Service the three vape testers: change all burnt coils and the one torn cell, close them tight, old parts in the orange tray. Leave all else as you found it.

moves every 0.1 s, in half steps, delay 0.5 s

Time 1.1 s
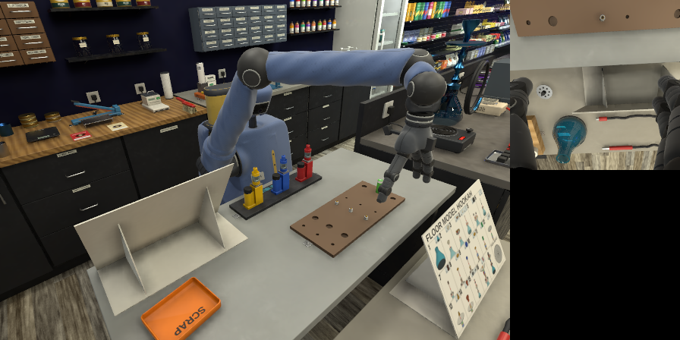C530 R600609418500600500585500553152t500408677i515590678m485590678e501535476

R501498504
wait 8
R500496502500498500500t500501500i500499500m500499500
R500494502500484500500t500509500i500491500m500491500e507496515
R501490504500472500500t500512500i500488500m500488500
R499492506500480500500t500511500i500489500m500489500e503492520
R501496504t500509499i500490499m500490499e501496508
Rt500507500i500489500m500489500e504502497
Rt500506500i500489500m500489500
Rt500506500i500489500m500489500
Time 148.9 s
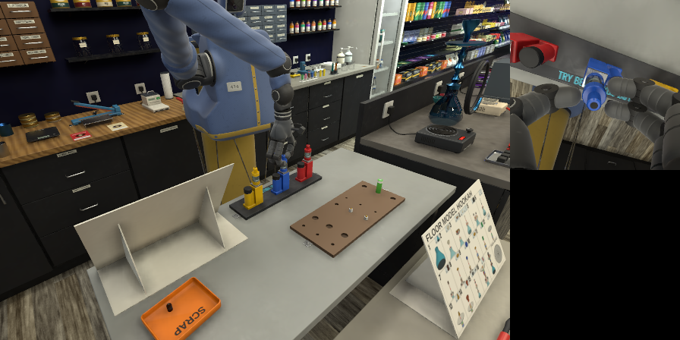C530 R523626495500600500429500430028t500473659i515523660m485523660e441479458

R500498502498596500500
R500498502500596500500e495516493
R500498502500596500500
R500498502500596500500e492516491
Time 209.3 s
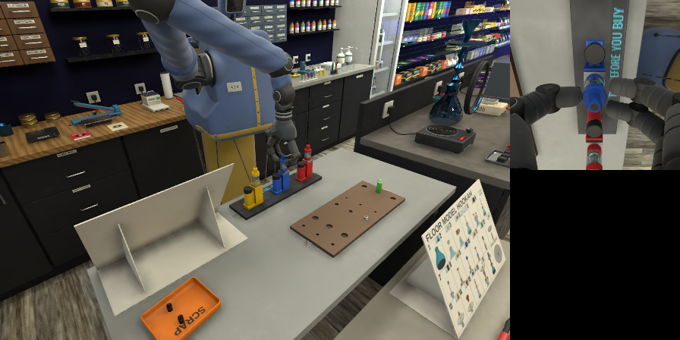C530 R524627495500600500422500563027t500475659i515524660m485524660e440485454

R500498502500404500500e501488506
R500498502502404500500
R502496502502402500500e499490506
R500498502500404500500
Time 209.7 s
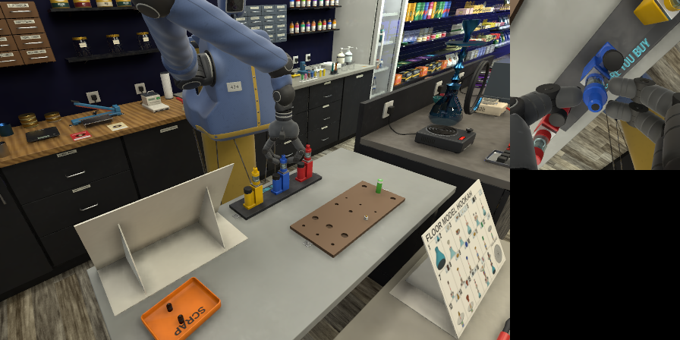C530 R524627495500600500400500504027t500475659i515524660m485524660e441482456

R501498504500404500500e504486510
R501498504500404500500
R501496504500402500500
R500498502500406500500e501490506
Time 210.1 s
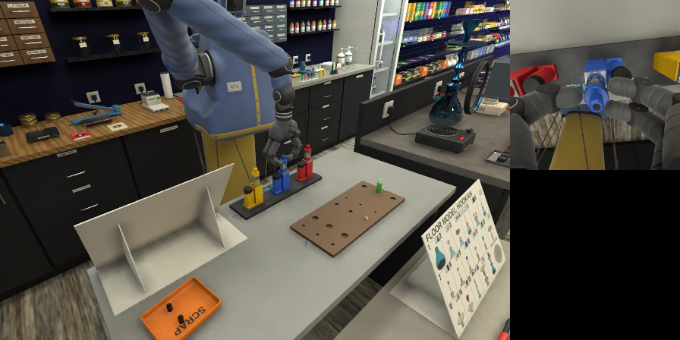C530 R524627495500600500423500437027t500475659i515524660m485524660e442479458

R500498502500418500500
R501498504500434500500t500505500i500495500m500496500
R501498504500458500500e500496502
R500498502500478500500i500495500m500496500
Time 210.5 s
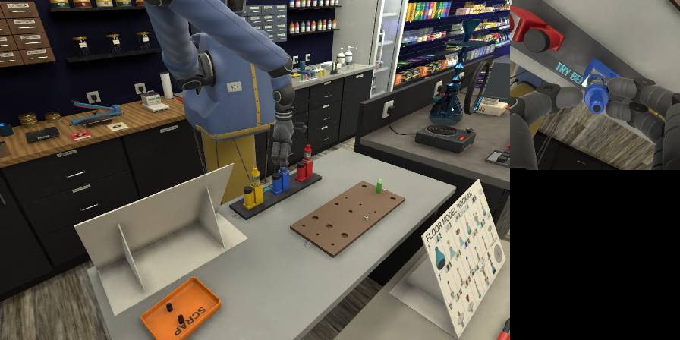C530 R524627495500600500485500401027t500475659i515524660m485524660e443476460

Rt500498500i500495500m500496500
Ri500495500m500501500
Rt500500499i500500499m500499500
Rt500504498i500500499m500499499
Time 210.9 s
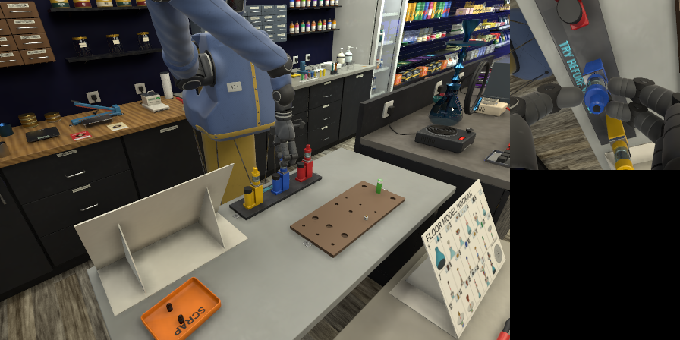C530 R524627495500600499535499406020t500478659i515520660m485521660e444474462

Rt500506498i500499499m500497499
Rt500503499i500499500m500498500
R502496502500514500500t500503499i500498499m500498499
R502496502500538500500m500497499
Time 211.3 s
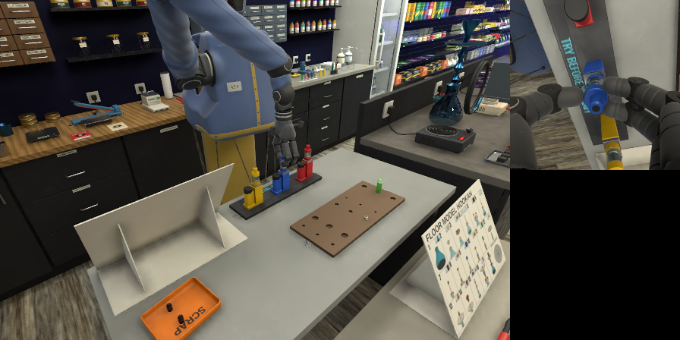C530 R524627495500600499536500407020t500476659i515518660m485520660e444473462

R500498502500562500500t500504498i500497498e495512493
R500498502500582500500t500505497m500496498
R502498502500594500500t500506497i500496498m500496498
R500498502500598500500m500496498e492518487
R500496502498598500500t500507497i500494498m500495498
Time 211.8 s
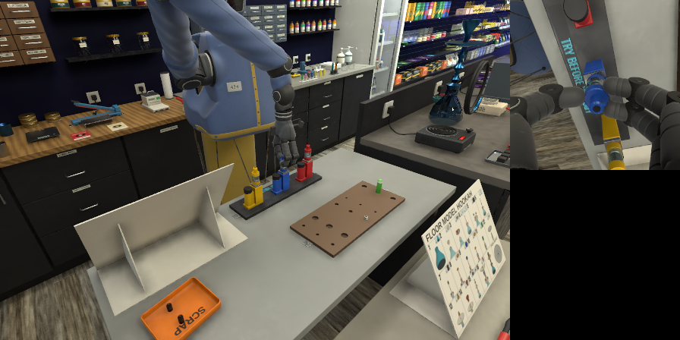C530 R524627495500600500529500404019t500478659i515518660m485520660e444474461

R501496504498598500500
R501498504500598500500t500508497e490518490
R499498504500596500500t500507497m500495498
R499498504498596500500
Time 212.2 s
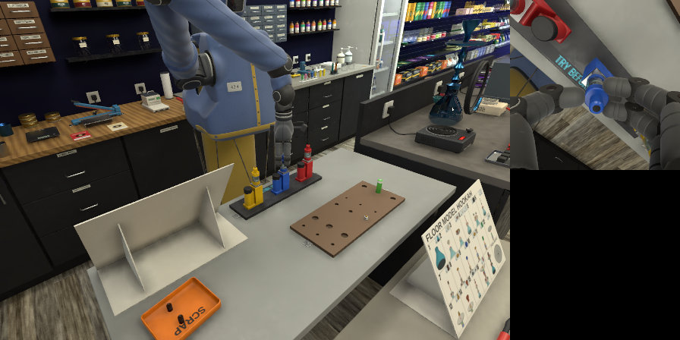C530 R524627495500600500468500405018t500478658i515517659m485519659e443477459

R499498504498596500500e492516489
R499498504500596500500
R499498504500598500500e492516491
R499498506500598500500
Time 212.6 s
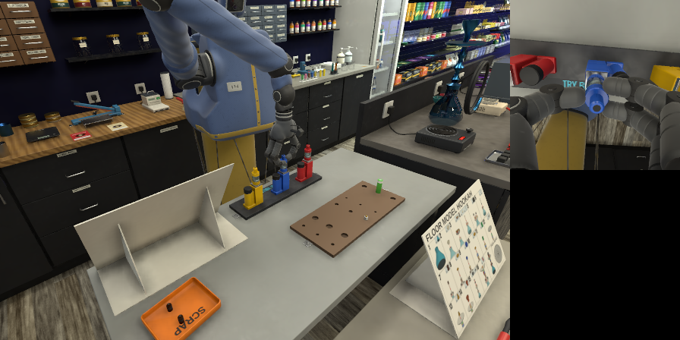C530 R524627495500600500409500459017t500478658i515518660m485518659e442480457

R499498506498598500500
R501498506498596500500e494516491
R501498506498596500500
R501498506498596500500e492514489
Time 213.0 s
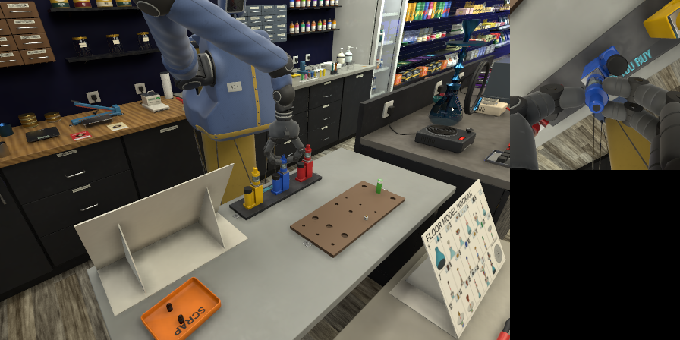C530 R524627495500600500402500521017t500478659i515517660m485518659e440483456

R501498506500596500500
R501498506500596500500e492516491
R501498506498596500500
R501498508498596500500e497516492
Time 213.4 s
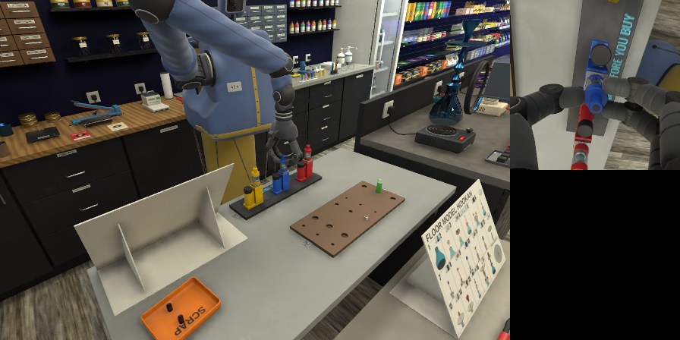C530 R524627494499600500449500586017t500478659i515517660m485518659e440486454

R503498508498596500500e494516491
R503498506498598500500e497514492
R503498506498598500500
R503498506498598500500e494516491
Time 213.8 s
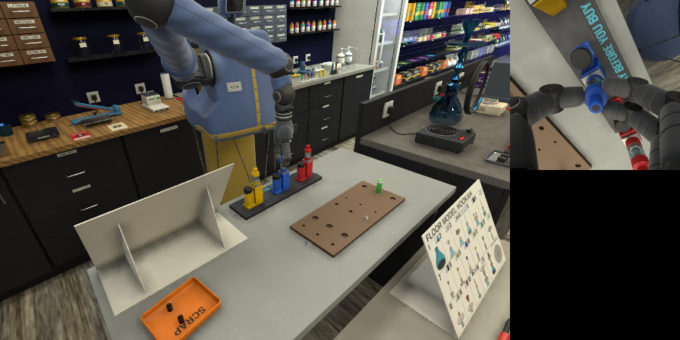C530 R523627494500600500510500600017t500478659i515517660m485518659e439489452

R503498506500596500500
R503498506500596500500e495516493
R503498504498594500500
R503498504498584500500
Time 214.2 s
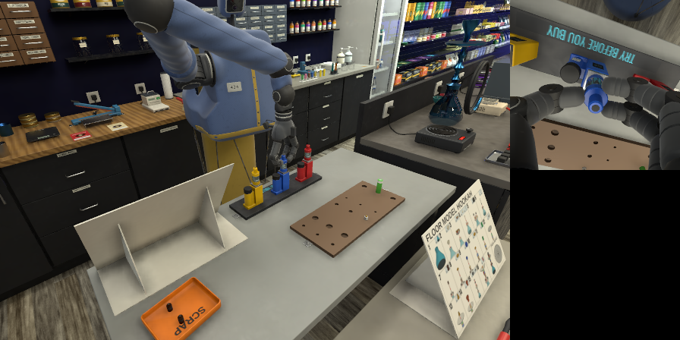C530 R523627495500600500580501561017t500478659i515517660m485518659e438492451

R503498504500568500500t500506497i500496498m500497498e495510497
R503498504500546500500t500502499i500499499m500499499
Rt500499500i500501500m500501500
R503498504500486500500t500498500i500502500m500502500
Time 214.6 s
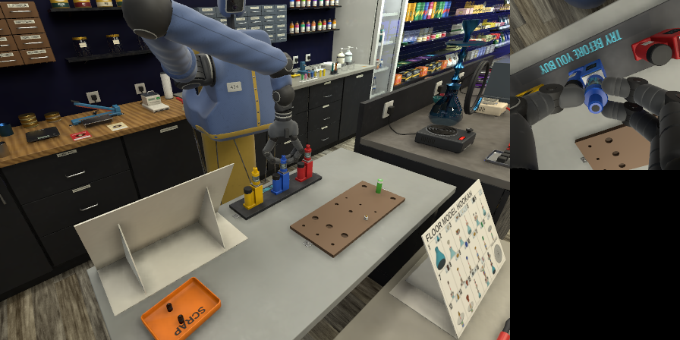C530 R523627495500600500600500502017t500478659i515517660m485518659e437495449

R503498504500456500500t500497500i500504500m500503500
R503498504500428500500t500496500i500504500m500504500e501494504
R500498502500410500500
R500496502500404500500e501490506
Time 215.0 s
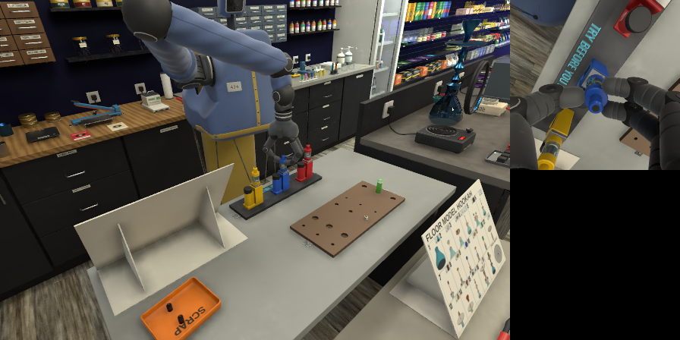C530 R523627495500600500591500459018t500477659i515517660m485518659e437496449

R501498504500404500500t500501500i500503500
R501498504500404500500m500501500e503490506
R500498502500402500500
R500496502500404500500e499488506
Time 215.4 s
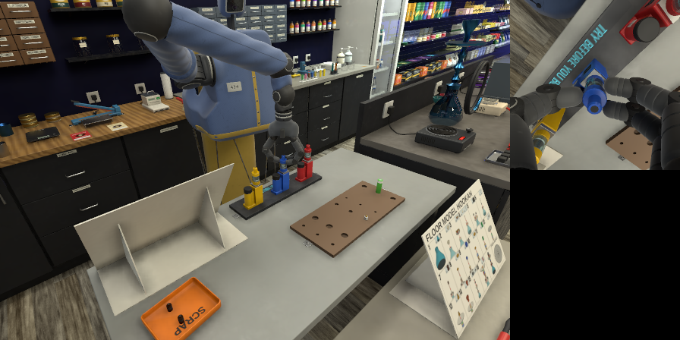C530 R524627495500600500600500506026t500473659i515521660m485522659e437494450

R501498504500404500500
R503498504500404500500e503490506
R502498502500402500500
R500496502500402500500e499488506
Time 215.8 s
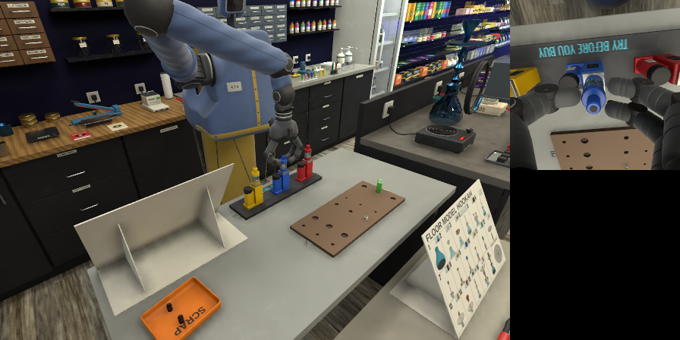C530 R524627495500600500570500571027t500474659i515524660m485523660e438491451

R501498504500402500500
R501498504500404500500e503488508
R500498502500404500500
R502496502500404500500t500501499
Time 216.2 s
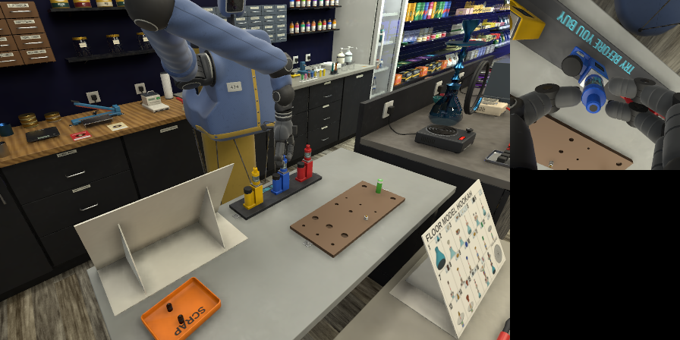C530 R524627495500600500515500599028t500474659i515524660m485524660e439489452

R500498502500402500500e501490506
R501498504500402500500t500501500
R501498504500402500500e503488508
R503498504500404500500
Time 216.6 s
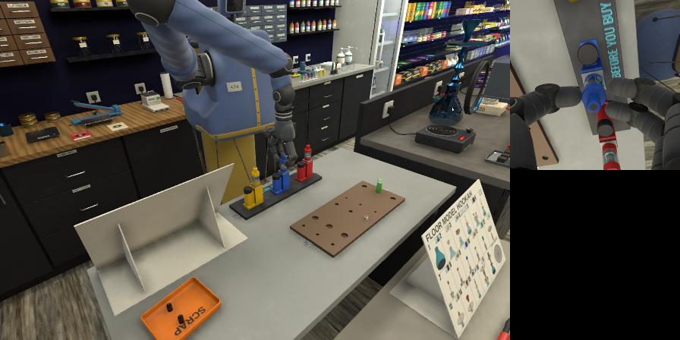C530 R524627495500600500438500578028t500474659i515524660m485524660e440485454

R500496502500404500500e501488508
R500498502500404500500
R500498502502402500500e501490508
R500498502502404500500
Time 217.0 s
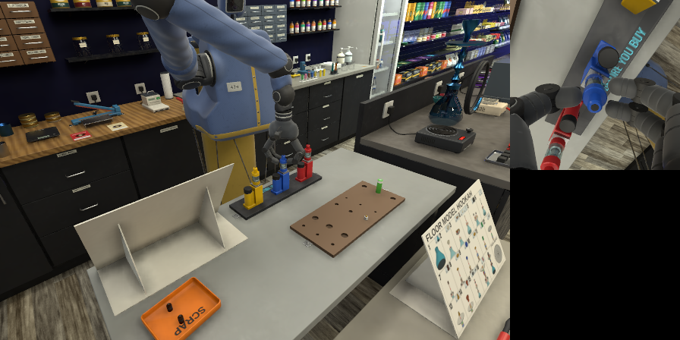C530 R524627495500600500403500526027t500474658i515524660m485524660e441482456

R500496502500404500500
R501498504500402500500e505488507
R503498504500402500500
R503496504500404500500
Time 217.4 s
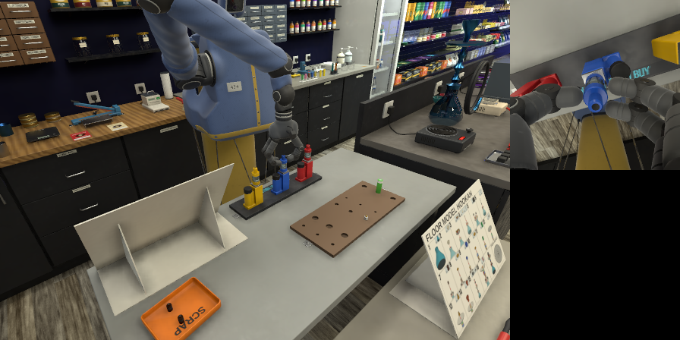C530 R524627495500600500411500455027t500475659i515524660m485524660e442479458

R500498502500410500500e501490508
R498498502500422500500
R501498504500442500500t500505500i500495500m500496500
R501498504500466500500
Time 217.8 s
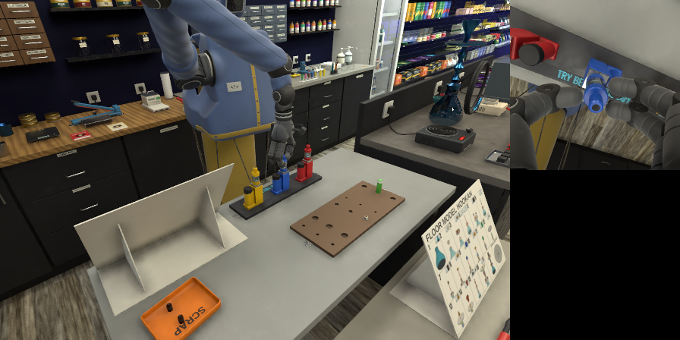C530 R524627495500600500472500404027t500475659i515524660m485524660e443476460

R500498502500484500500i500495500m500496500
R500498502500494500500t500498499i500495500m500496500
Rt500498499i500495500m500501500
Rt500500499i500499500m500499500
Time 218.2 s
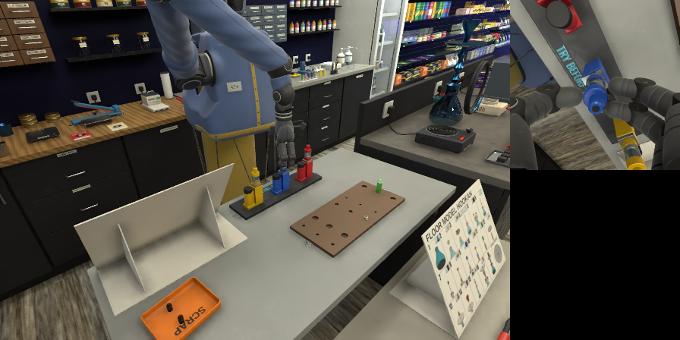C530 R524627495500600499529500404025t500475659i515523660m485523660e444474461

Rt500504499i500499499m500498499
R501496504500510500500t500505499m500497499
R500496502500532500500m500498499e495506497
R500498502500558500500t500504498i500498498m500497499
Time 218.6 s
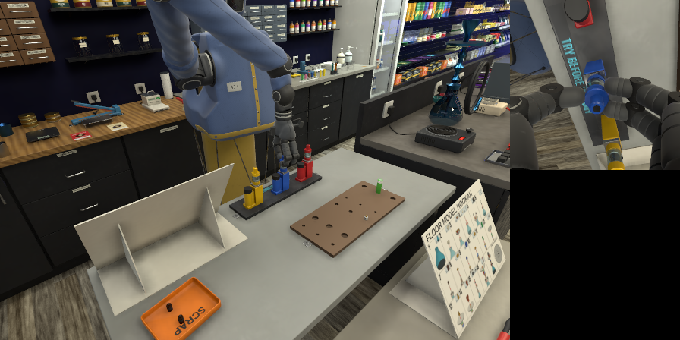C530 R524627495500600500537500407020t500477659i515518660m485520660e444474461

R500498502500580500500i500497498e495512493
R500498502500592500500t500505497i500496498m500496498
R500496502498596500500
R500498502498598500500t500506497i500496498m500495498e494518487
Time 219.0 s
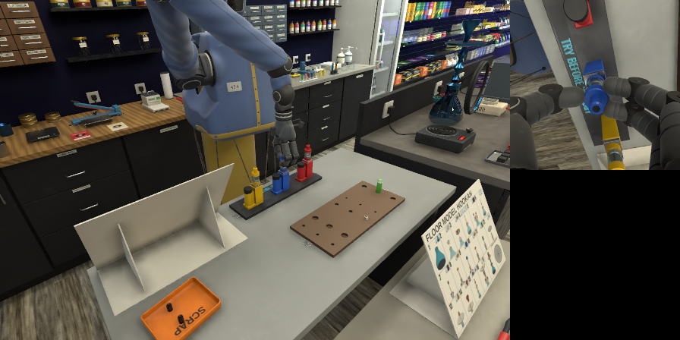C530 R524627495500600500531500405018t500478659i515518660m485519660e444474461

R501498504500598500500
R501496504500598500500t500507497i500495498m500495498e490516490
R499496504498596500500i500494498
R499496504498598500500
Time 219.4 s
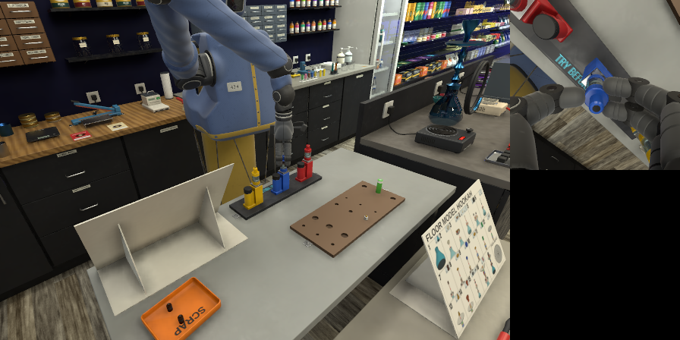C530 R524627495500600500463500407017t500478658i515518660m485519659e443477459

R499498504500598500500e490518490
R499498504500596500500
R499498506498596500500
R499498506498598500500e494516491
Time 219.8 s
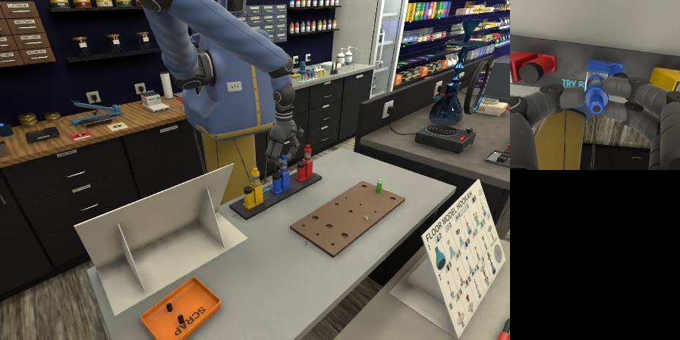C530 R524627495500600500415500447017t500479658i515517660m485519659e442480457

R501498506498596500500
R501498506498596500500e494516491
R501498506500596500500
R501498508500598500500e494516491
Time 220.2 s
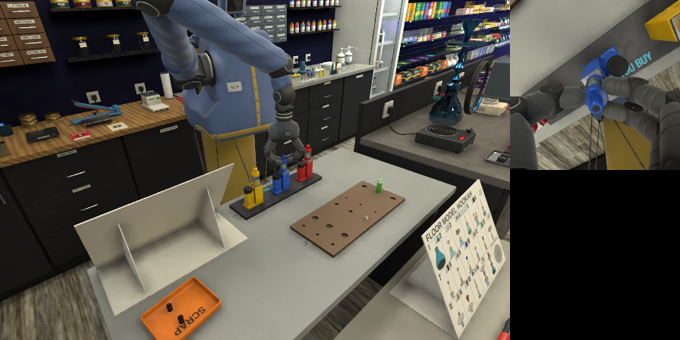C530 R524627494500600500404500527017t500478658i515517660m485518659e440483455

R501498508498598500500e497512492
R501498508498596500500e497514492
R503496506498596500500e494518491
R503498506498596500500
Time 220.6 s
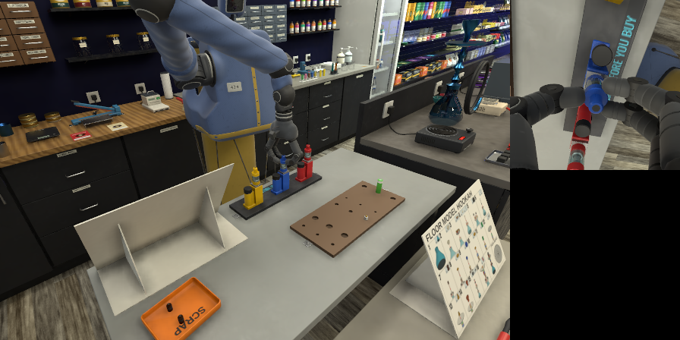C530 R524627494500600500438500578017t500478658i515517660m485518659e439486454

R503498506498596500500e494518491
R503498506498596500500
R503498506498598500500e494514491
R503498506500598500500
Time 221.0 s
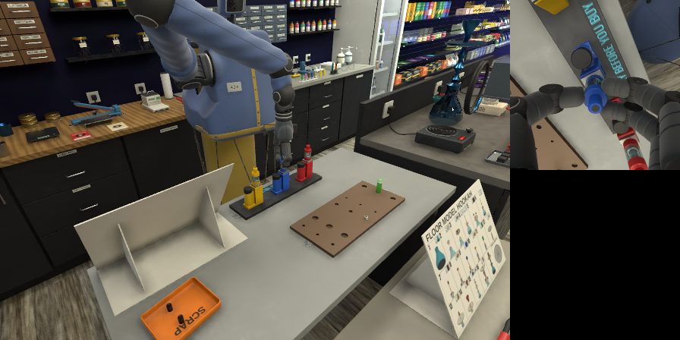C530 R523627495500600500507500600017t500478658i515516660m485518659e439489452

R503498504500596500500e495514493
R503498504498596500500
R503498504498596500500e497514494
R503498504500586500500
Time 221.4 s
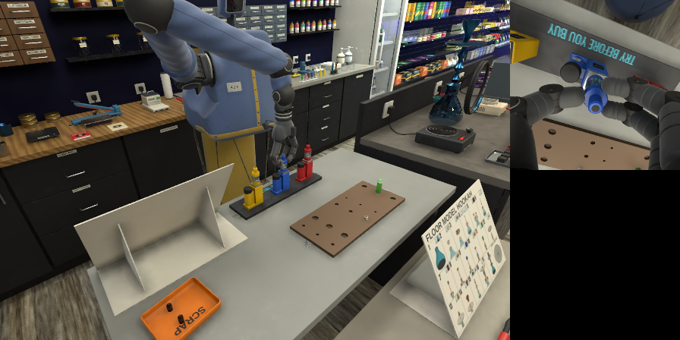C530 R523627495500600500571501570017t500478658i515516660m485518659e438492451

R503498504500572500500t500506498i500496498
R503498504500550500500t500503499i500498499m500498499
R503498504498526500500t500499500i500501500m500501500e500500500
R503498504498492500500t500498500i500502500m500502500
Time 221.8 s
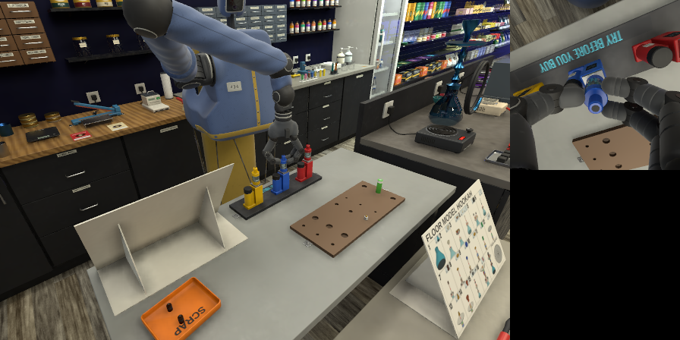C530 R523627495500600500600500496017t500478658i515516660m485518659e437495449

R503496504500460500500t500497500i500503500m500503500
R500498502502432502500t500496500i500504500m500504500e496496501
R500498500500414502500
R500498502500406500500e499490504
